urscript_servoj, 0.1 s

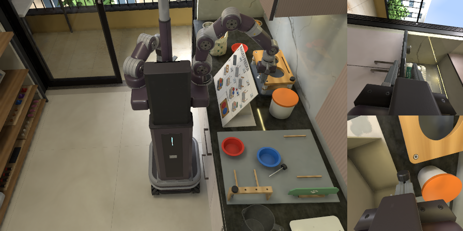R joints 97 4 28 101 -1 47 -91, 16 -537 167, -2 0 -100, -9 -100 1, 5. L joints -30 65 43 88 1 -106 86, 463 -43 -14, 87 -49 0, -4 -7 100, 36. Torso joints 699. Base. Camera -1129 -33 1260, 64 1 -77, -3 -100 -4
servoj([1.6882, 0.0701, 0.4849, 1.7541, -0.0234, 0.8247, -1.5855]) # right
rq_move(242) # right
servoj([-0.5281, 1.1343, 0.7580, 1.5337, 0.0188, -1.8562, 1.4995]) # left
rq_move(156) # left
set_torso([0.699])
set_base([0.000, 0.000, 0.0000])

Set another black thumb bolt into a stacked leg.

servoj([1.5339, 0.0464, 0.4801, 1.7708, -0.0090, 0.8340, -1.5544]) # right
rq_move(255) # right
servoj([-0.5276, 1.1347, 0.7579, 1.5333, 0.0174, -1.8565, 1.4992]) # left
